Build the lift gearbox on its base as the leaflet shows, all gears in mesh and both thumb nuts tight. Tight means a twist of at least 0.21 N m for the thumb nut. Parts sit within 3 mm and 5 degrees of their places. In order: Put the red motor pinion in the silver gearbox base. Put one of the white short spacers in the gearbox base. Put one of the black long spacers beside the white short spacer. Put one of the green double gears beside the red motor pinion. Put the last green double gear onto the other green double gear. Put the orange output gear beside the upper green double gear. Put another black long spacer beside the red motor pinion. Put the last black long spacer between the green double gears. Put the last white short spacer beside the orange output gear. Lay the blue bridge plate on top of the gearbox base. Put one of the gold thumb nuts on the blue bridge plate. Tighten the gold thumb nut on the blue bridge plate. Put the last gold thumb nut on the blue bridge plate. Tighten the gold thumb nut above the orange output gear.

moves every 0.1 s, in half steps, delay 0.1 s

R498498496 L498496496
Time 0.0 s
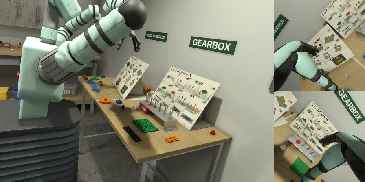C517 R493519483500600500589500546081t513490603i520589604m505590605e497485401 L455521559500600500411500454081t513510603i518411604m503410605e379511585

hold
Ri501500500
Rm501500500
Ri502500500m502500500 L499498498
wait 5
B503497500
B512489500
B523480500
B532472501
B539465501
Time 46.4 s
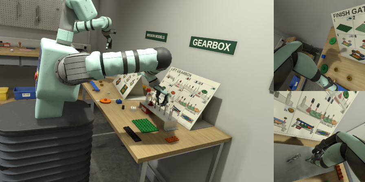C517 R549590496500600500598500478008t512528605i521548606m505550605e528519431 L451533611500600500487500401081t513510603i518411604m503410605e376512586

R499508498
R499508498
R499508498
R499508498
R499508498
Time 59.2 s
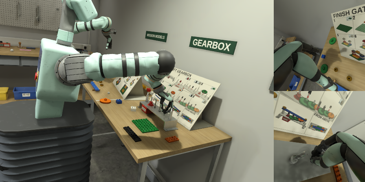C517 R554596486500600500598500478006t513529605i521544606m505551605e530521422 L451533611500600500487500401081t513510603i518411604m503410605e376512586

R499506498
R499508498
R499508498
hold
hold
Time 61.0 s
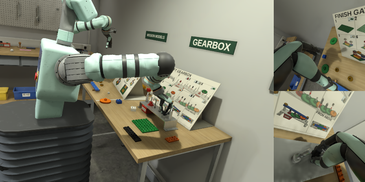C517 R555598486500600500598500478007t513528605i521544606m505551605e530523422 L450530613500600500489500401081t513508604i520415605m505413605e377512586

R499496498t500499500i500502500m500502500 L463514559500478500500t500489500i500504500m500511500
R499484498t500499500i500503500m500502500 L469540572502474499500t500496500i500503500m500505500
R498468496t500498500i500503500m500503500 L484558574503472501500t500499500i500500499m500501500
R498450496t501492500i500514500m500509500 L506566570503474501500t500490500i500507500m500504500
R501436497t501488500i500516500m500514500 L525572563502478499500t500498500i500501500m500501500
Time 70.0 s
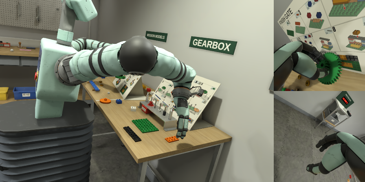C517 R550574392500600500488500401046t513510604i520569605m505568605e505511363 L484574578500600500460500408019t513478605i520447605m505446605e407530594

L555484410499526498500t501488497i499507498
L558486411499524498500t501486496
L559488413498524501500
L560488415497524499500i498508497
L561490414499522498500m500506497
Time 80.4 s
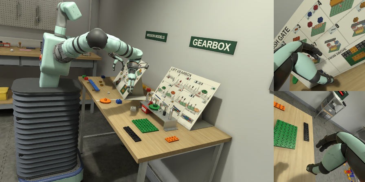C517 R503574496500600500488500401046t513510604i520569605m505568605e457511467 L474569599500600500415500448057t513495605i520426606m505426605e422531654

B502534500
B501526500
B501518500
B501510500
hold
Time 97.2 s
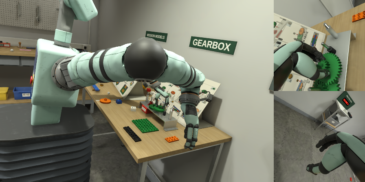C517 R554574379500600500488500401046t513510604i520569605m505568605e508511349 L549593495500600500403500525022t513481605i520447606m505446606e465564539

L496470502t501502500i500497500m500497500
L496452502t501507500i500490500m500490500
L495438503t500512500i500486500m500485500
L482432508500504500500t500508500m500488500
L464436517500512500500e490482527
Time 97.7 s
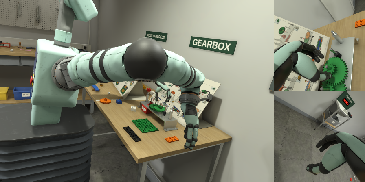C517 R554574379500600500488500401046t513510604i520569605m505568605e508511349 L549582496500600500403500525042t513489605i521435606m505434606e466559541

L437464530500522500500e468506546
L415494540500532500500
L404510545500536500500
L404516545499536503500
L406520544499536503500
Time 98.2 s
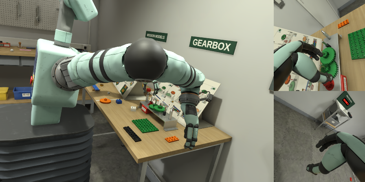C517 R554574379500600500488500401046t513510604i520569605m505568605e508511349 L529578505502600500413501549048t513491605i520431606m505431606e455561555

L406520544499536503500
L406520544499534503500e421524539
L404520545499534503500e420522533
L403520543501536502500e418514532
L406520544501536502500e418508527
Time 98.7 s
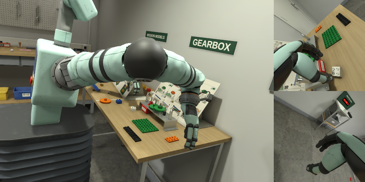C517 R554574379500600500488500401046t513510604i520569605m505568605e508511349 L503583517501600500434501575048t513491605i520431606m505431606e433568567

L406520544499536503500e418506523
L406520544499536503500e416502519
L406522544501534502500e416498515
L408524540502534504500e420494508
L419532535500530504500e432500501
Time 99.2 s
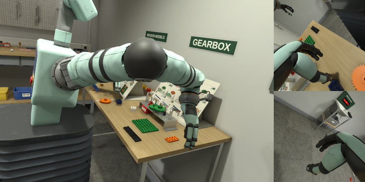C517 R554574379500600500488500401046t513510604i520569605m505568605e508511349 L478590529502600500462501592048t513491605i520431606m505431606e408569574

L438538529499524503500
L462540518501514502500
L482534508501506502500
L492518502
hold
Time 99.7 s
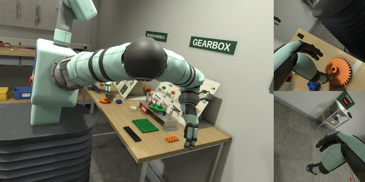C517 R554574379500600500488500401046t513510604i520569605m505568605e508511350 L466599535500600499476501597048t513491605i520431606m505431606e395572572

hold
hold
L495502503t500496500i500505500m500505500
L491508504
L491516504i500505500m500505500
L493522503t499496500i500506500m500506500
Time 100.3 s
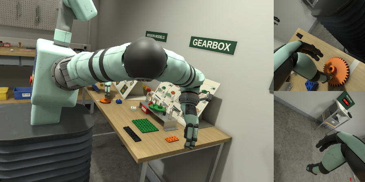C517 R554574379500600500488500401046t513510604i520569605m505568605e508511350 L465601535500600500476500597043t513489605i520434606m505434606e393572572

L495524503t499495500i500506500m500506500
L496522500i500506500m500506500
L497516499t500495500i500506500m500506500
L497510499t500494500i500506500m500506500
L498504501502502499500t500494500i500506500m500506500
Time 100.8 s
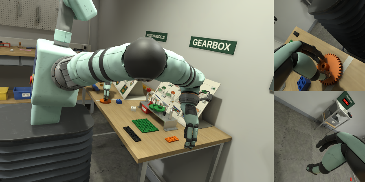C517 R554574379500600500488500401046t513510604i520569605m505568605e508511350 L464607535500600499476501597029t512483605i520442606m505442606e391576570

Lt500493500i500506500m500506500
Lt500494500i500506500m500506500
Lt500493499i499507499m500506499
Li499507499m500506499
Li499502499m500502499
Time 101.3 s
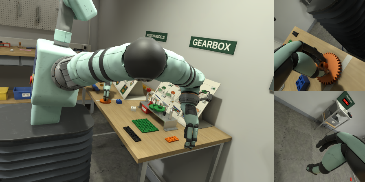C517 R554574379500600500488500401046t513510604i520569605m505568605e508511350 L464608536500600500477500597013t513476605i521450606m505450606e391576570

Lt501490497i499503499m500504498
Lt501484495i499505498m500505497
Lt502483495i499507498m500507497
L497496499500498500500t501485495i499508497
L497486499m500508496
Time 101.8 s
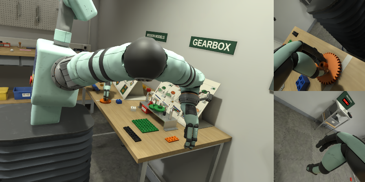C517 R554574379500600500488500401046t513510604i520569605m505568605e508511350 L464608536500600500477500597011t513474605i520451606m505450606e391576570

L497474499
L499460498t501488497i498506498m499507497
L499448498t501490497i498504498m499505497e511476515
L497450499m499505498
L498462501t501488497
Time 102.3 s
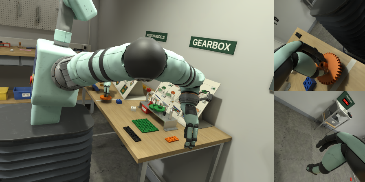C517 R554574379500600500488500401046t513510604i520569605m505568605e508511350 L464600536500600500476500597011t513474605i521452605m505451605e392571572

L498478501t501489497
hold
hold
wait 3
L499498498
hold
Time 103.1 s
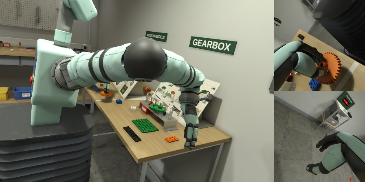C517 R554574379500600500488500401046t513510604i520569605m505568605e508511349 L464595536500600500476500597011t513474605i520451605m505450606e393568574

hold
L506476495500498500500
L516458488500494500500
L539456475500484500500
L561460465500476500500
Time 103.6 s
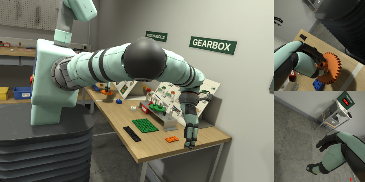C517 R554574379500600500488500401046t513510604i520569605m505568605e508511349 L466591534500600500474500597011t513474605i520451605m505450606e396566575

L578466455499470498500e582506495
L586476449499468498500t500488496i499507498m500507497e591512486
L588478448499466498500t500486496e593506481
L590478447499464498500m500508497e591502478
L590480447499464498500e591498473
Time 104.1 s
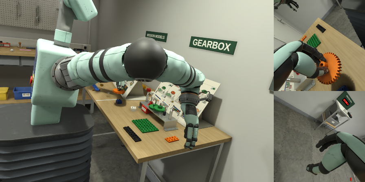C517 R554574379500600500488500401046t513510604i520569605m505568605e508511350 L488583522499600500449499586011t513474605i521451605m505450606e418566573

L588480448501466497500e589494468
L588478448501466497500m500508496
L590478447498464496500
L590478447500464496500
L588478448501466497500
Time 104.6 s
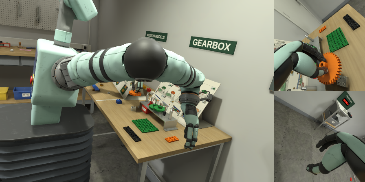C517 R554574379500600500488500401046t513510604i520569605m505568605e508511349 L514578508499600500423499564011t512474605i521452605m506450606e443562564

L589478450501466497500e576480436
L589480450500466496500
L588480448500464496500
L586482449500466496500
L578494455500470496500
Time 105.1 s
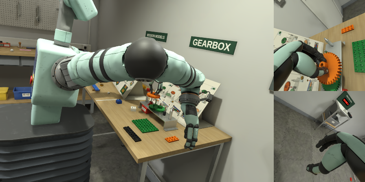C517 R554574379500600500488500401046t513510604i520569605m505568605e508511349 L539573493499600500407499536011t512474605i521452605m506451606e464554546

L563510464501474497500
L538520478501482497500
L517526490t502485495
L504516498
L498504501499498498500
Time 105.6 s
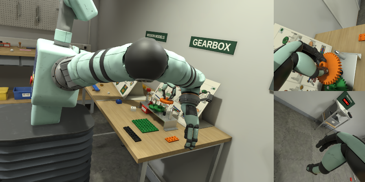C517 R554574379500600500488500401046t513510604i520569605m505568605e508511349 L554577484499600500402499518011t512474605i521452605m506451606e473551531

L496498502499498498500
hold
hold
L498500501502498499500
L496502502
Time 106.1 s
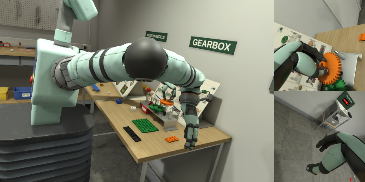C517 R554574379500600500488500401046t513510604i520569605m505568605e508511349 L555578484500600500401500517011t513474605i521451605m506450606e473551531

L496504502
L496506502
L496508502
L496508502
L498506501
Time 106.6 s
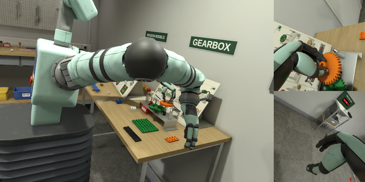C517 R554574379500600500488500401046t513510604i520569605m505568605e508511349 L555580485500600501401500516011t513474605i521451605m506450606e473553531

L497506499
L496506500
L496506502
L496506502
L496508500
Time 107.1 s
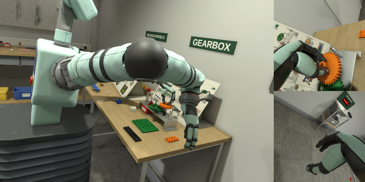C517 R554574379500600500488500401046t513510604i520569605m505568605e508511349 L555583485500600501401500516011t513474605i521451605m506451605e472554531

L497508499
L498506501
L496506502
L496508502
L498506501
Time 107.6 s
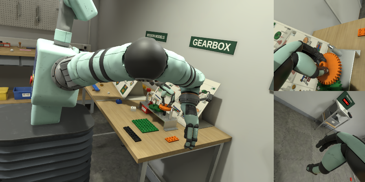C517 R554574379500600500488500401046t513510604i520569605m505568605e508511349 L555586485500600501401500516011t513474605i521451605m506451605e472556531

L497506499
L497508499
L498508501
L498508501
L497506499
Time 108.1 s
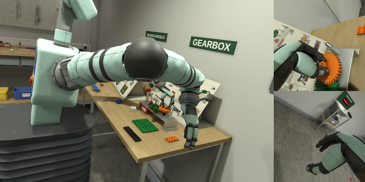C517 R554574379500600500488500401046t513510604i520569605m505568605e508511349 L555589485500600500401500516011t513474605i521452605m506451605e471557530

L496502500
hold
hold
Lt501489497i499504499m499506498
Lt500496499i500501499m500502499
Lt500501500i500499500m500499500
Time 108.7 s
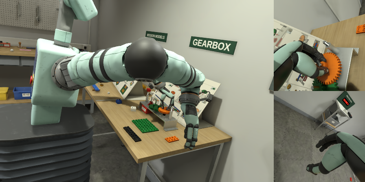C517 R554574379500600500488500401046t513510604i520569605m505568605e508511349 L555590485500600501401500516011t513474605i521451606m506451606e471558530

L498494501t500501500i500499500
L498484501t500502500i500498500m500498500
L496470500t500502500i500498500m500498500
L496454500t500505500i500493500m500493500
L492444502500498500500t500510500i499488500m500489500
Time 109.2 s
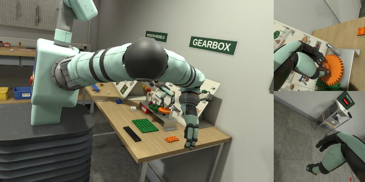C517 R554574379500600500488500401046t513510604i520569605m505568605e508511349 L555586485500600501401500516017t513477605i521449605m506448606e472557531

L466450512500494500500t500514500i499484500m500484500
L437464521500492500500t500510500i499487500
L416478528500490500500
L403490534498488501500
L399496534499486503500
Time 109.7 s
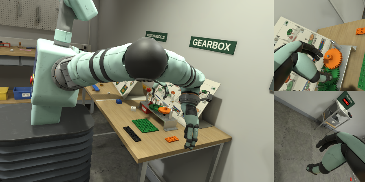C517 R554574379500600500488500401046t513510604i520569605m505568605e508511349 L540576489502600500400502509046t513490605i520432605m506431606e468554540

L402496532499486503500
L412496528499488503500t500499500
L421498526502490504500
L440496519502494504500
L458496513499496503500
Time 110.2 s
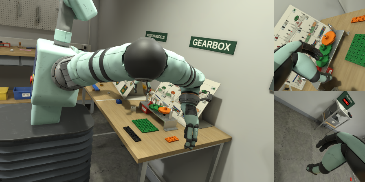C517 R554574379500600500488500401046t513510604i520569605m505568605e508511349 L517576497502600501400502498046t513490605i520431605m506431606e456554556

L477498508499496503500
hold
L496498500501500502500
hold
hold
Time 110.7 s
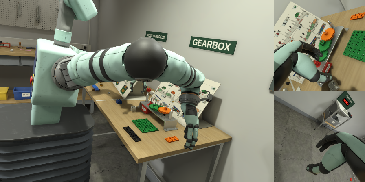C517 R554574379500600500488500401046t513510604i520569605m505568605e508511349 L513576498500600500400500496046t513490605i520431605m506431606e453553559

B500503500
B501510500
R495494504 B502518500
L495498509 B503525500
B503531500
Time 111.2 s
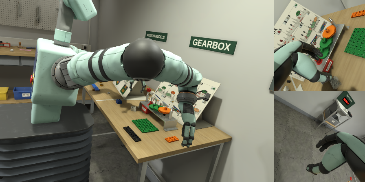C517 R552574383500600501488501401046t513510604i520569605m505568605e507511354 L511576503500600501400500496046t513490605i520431605m506431606e451553564

B503538500
B504544500
B505549500
B506554500
B506559500
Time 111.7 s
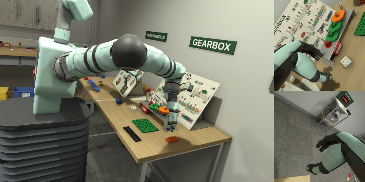C517 R542574406500600500488500401046t513510604i520569605m505568605e498511374 L502576525500600501400500496046t513490605i520431605m506431606e442553584

B506563500
B506565500
B507567500
B507569500
B507570500
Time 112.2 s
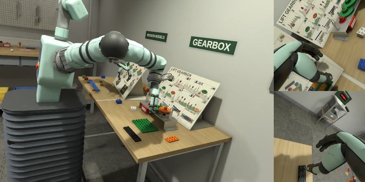C517 R529574439500600500488500401046t513510604i520569605m505568605e485511407 L488576559500600500400500496046t513490605i520431605m506431606e429553617

B507570500
B506569500
B506568500
B507565501
B506562500
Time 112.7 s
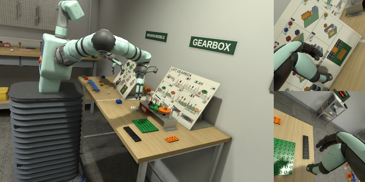C517 R513574475500600500488500401046t513510604i520569605m505568605e469511443 L473576595500600500400500496046t513490605i520431605m506431606e414553652

B505558500
B505554500
B505549500
B505544500
B504537500
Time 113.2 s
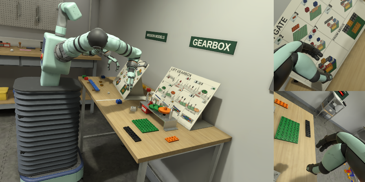C517 R502574504500600500488500401046t513510604i520569605m505568605e457511472 L461576624500600500400500496046t513490605i520431605m506431606e402553682

B503531500
B502524500
B502517500
B501510500
hold
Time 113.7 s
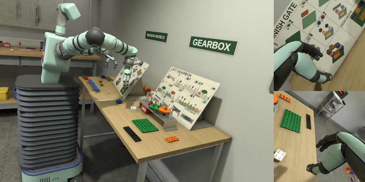C517 R496574517500600500488500401046t513510604i520569605m505568605e451511487 L456576637501600500400501496046t513490605i520431605m506431606e396553697

hold
L499500516
L496502544500498500500
L494504569
L495506584500496500500
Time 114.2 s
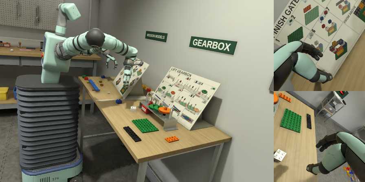C517 R497574516500600500488500401046t513510604i520569605m505568605e451511488 L456576643500600500400500495046t513490605i520431605m506431606e392553700

L496508590500496500500
L497508594500496500500e446518525
L503508596500494500500
L510510597500494500500
L522514594502494499500
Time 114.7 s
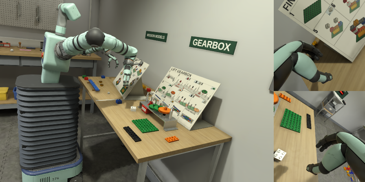C517 R496574517500600500488500401046t513510604i520569605m505568605e451511488 L457579669500600500400500491046t513490605i520431605m506431606e377557709

L535516585502494499500
L557518566502492499500
L577518546502492499500
L586518533501492497500
L587520530501490497500
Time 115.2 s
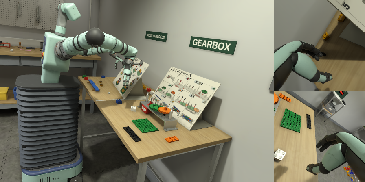C517 R496574517500600500488500401046t513510604i520569605m505568605e451511488 L472585688499600500401499485046t513490605i520431605m506431606e379559707

L588520532502490499500
L584520534503492496500
L569530530503494496500
L550538523503494496500
L527536512
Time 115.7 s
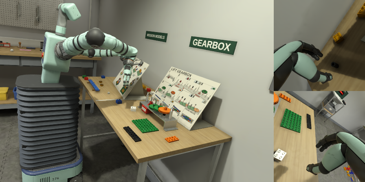C517 R497574517500600500488500401046t513510604i520569605m505568605e451511487 L494593697499600499403499477046t513490605i520431605m506431606e397558694

L510528502
L502514499
L499502498
hold
hold
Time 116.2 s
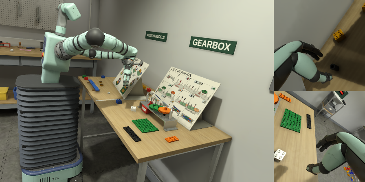C517 R496574517500600500488500401046t513510604i520569605m505568605e451511487 L497599698500600500403500476046t513490605i520431605m506431606e400559690

hold
hold
L495496503
hold
hold
L496496500
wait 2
